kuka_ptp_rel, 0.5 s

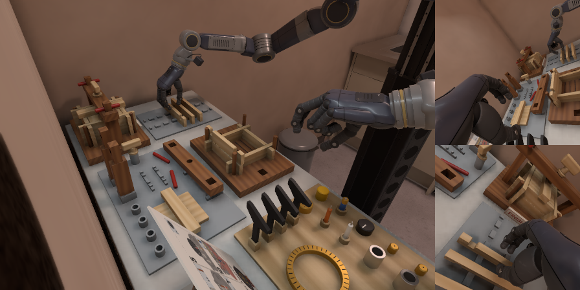R joints 49 59 -56 60 54 -68 -16, 618 -376 65, -9 -2 -100, 97 22 -9, 26, tips 15 26 125, 24 67 126, 6 67 125, -10 40 66, -21 39 60. L joints 81 60 -68 114 94 -60 -25, 463 206 255, 33 -34 -88, -61 63 -47, 46, tips 15 -16 124, 24 -78 125, 6 -78 125, -10 -40 66, -22 -39 60. Torso joints 585. Base. Camera 788 543 549, -29 -75 -59, -93 36 0

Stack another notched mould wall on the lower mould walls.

R: PTP_REL {A1 -0.31, A2 -1.71, A3 -0.21, A4 -1.36, A5 -0.71, A6 2.14, A7 -1.13}
R: GRIP(5.7)
R: SET_thumb({thumb_x -0.1, thumb_y 9.9, thumb_z 0.0})
R: SET_index({index_x -0.5, index_y -12.6, index_z -0.5})
R: SET_middle({middle_x 0.8, middle_y -9.4, middle_z 0.1})
L: GRIP(46.7)
